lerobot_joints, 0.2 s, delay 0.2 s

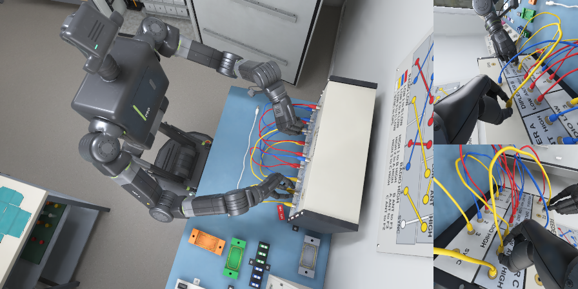R joints 33 20 -16 93 54 -54 -96, 626 -148 189, 89 -1 -46, 1 100 0, 8, tips 14 31 124, 16 62 125, 7 44 64, -10 42 57, -22 41 52. L joints 52 13 -29 97 42 -74 -62, 600 46 291, 76 5 -64, -6 100 0, 3, tips 13 -34 125, 16 -58 126, 7 -45 64, -10 -43 57, -21 -41 52. Torso joints 387. Base. Camera 528 -346 1150, -21 29 -93, 95 29 -12
{"right_j1.pos": 32.5, "right_j2.pos": 19.6, "right_j3.pos": -16.1, "right_j4.pos": 92.6, "right_j5.pos": 53.6, "right_j6.pos": -54.1, "right_j7.pos": -96.3, "right_grip.pos": 8, "right_thumb_x.pos": 13.7, "right_thumb_y.pos": 30.8, "right_thumb_z.pos": 123.6, "right_index_x.pos": 16.5, "right_index_y.pos": 62.4, "right_index_z.pos": 125.2, "right_middle_x.pos": 6.8, "right_middle_y.pos": 44.3, "right_middle_z.pos": 64.1, "right_ring_x.pos": -10.0, "right_ring_y.pos": 42.5, "right_ring_z.pos": 57.1, "right_little_x.pos": -21.7, "right_little_y.pos": 41.1, "right_little_z.pos": 51.6, "left_j1.pos": 51.8, "left_j2.pos": 13.0, "left_j3.pos": -28.9, "left_j4.pos": 96.6, "left_j5.pos": 42.0, "left_j6.pos": -74.3, "left_j7.pos": -62.1, "left_grip.pos": 3, "left_thumb_x.pos": 13.2, "left_thumb_y.pos": -34.0, "left_thumb_z.pos": 124.6, "left_index_x.pos": 16.4, "left_index_y.pos": -57.9, "left_index_z.pos": 126.2, "left_middle_x.pos": 6.9, "left_middle_y.pos": -45.1, "left_middle_z.pos": 63.8, "left_ring_x.pos": -10.1, "left_ring_y.pos": -42.6, "left_ring_z.pos": 56.9, "left_little_x.pos": -21.5, "left_little_y.pos": -41.1, "left_little_z.pos": 51.6, "t1.pos": 387.2, "forward.pos": 0.0, "left.pos": 0.0, "turn_left.pos": 0.0}

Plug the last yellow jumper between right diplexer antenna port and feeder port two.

{"right_j1.pos": 33.7, "right_j2.pos": 22.7, "right_j3.pos": -13.9, "right_j4.pos": 107.4, "right_j5.pos": 52.3, "right_j6.pos": -70.4, "right_j7.pos": -80.5, "right_grip.pos": 12, "right_thumb_x.pos": 14.4, "right_thumb_y.pos": 27.5, "right_thumb_z.pos": 124.0, "right_index_x.pos": 15.4, "right_index_y.pos": 66.1, "right_index_z.pos": 125.6, "right_middle_x.pos": 5.8, "right_middle_y.pos": 43.9, "right_middle_z.pos": 73.4, "right_ring_x.pos": -10.0, "right_ring_y.pos": 40.2, "right_ring_z.pos": 64.9, "right_little_x.pos": -20.9, "right_little_y.pos": 39.5, "right_little_z.pos": 57.3, "left_j1.pos": 51.8, "left_j2.pos": 12.9, "left_j3.pos": -29.0, "left_j4.pos": 94.8, "left_j5.pos": 42.2, "left_j6.pos": -72.7, "left_j7.pos": -63.4, "left_grip.pos": 0, "left_thumb_x.pos": 14.2, "left_thumb_y.pos": -43.0, "left_thumb_z.pos": 122.6, "left_index_x.pos": 17.4, "left_index_y.pos": -47.9, "left_index_z.pos": 123.2, "left_middle_x.pos": 6.9, "left_middle_y.pos": -45.0, "left_middle_z.pos": 63.4, "left_ring_x.pos": -10.5, "left_ring_y.pos": -43.0, "left_ring_z.pos": 56.4, "left_little_x.pos": -21.0, "left_little_y.pos": -41.0, "left_little_z.pos": 51.7, "t1.pos": 386.6, "forward.pos": -0.1, "left.pos": 0.0, "turn_left.pos": 0.0}
